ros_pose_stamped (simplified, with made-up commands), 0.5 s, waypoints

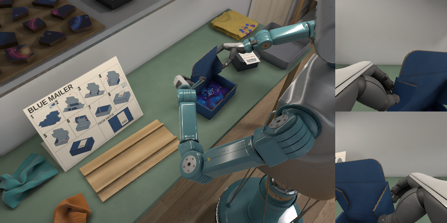R 507 -195 927, 10 78 -62, 99 -11 2, 40, tips 14 20 125, 21 76 126, 4 75 125. L 533 -7 926, -5 -79 -62, -100 6 0, 0, tips 15 -39 124, 21 -52 124, 4 -53 123. Base. Camera 36 785 1856, 39 -50 -77, -78 -63 1
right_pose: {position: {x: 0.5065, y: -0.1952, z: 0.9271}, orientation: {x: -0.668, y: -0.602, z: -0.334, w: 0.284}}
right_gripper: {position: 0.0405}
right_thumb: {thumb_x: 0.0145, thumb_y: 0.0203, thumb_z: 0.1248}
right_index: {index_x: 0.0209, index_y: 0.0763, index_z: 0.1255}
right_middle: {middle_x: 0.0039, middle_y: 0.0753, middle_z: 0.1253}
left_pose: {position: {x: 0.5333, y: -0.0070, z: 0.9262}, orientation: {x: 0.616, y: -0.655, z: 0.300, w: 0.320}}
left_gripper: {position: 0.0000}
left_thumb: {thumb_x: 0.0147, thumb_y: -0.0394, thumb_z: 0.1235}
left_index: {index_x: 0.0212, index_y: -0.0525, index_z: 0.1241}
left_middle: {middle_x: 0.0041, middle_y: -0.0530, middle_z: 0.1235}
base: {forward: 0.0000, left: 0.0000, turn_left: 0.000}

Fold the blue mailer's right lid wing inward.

right_pose: {position: {x: 0.5068, y: -0.1797, z: 0.9272}, orientation: {x: -0.667, y: -0.602, z: -0.334, w: 0.285}}
right_gripper: {position: 0.0000}
right_thumb: {thumb_x: 0.0180, thumb_y: 0.0545, thumb_z: 0.1151}
right_index: {index_x: 0.0200, index_y: 0.0494, index_z: 0.1193}
right_middle: {middle_x: 0.0040, middle_y: 0.0587, middle_z: 0.1222}
left_pose: {position: {x: 0.5331, y: -0.0080, z: 0.9270}, orientation: {x: 0.615, y: -0.655, z: 0.301, w: 0.320}}
left_thumb: {thumb_x: 0.0180, thumb_y: -0.0665, thumb_z: 0.1100}
left_index: {index_x: 0.0196, index_y: -0.0360, index_z: 0.1152}
left_middle: {middle_x: 0.0051, middle_y: -0.0457, middle_z: 0.1197}
base: {forward: -0.0002, left: 0.0000, turn_left: 0.000}
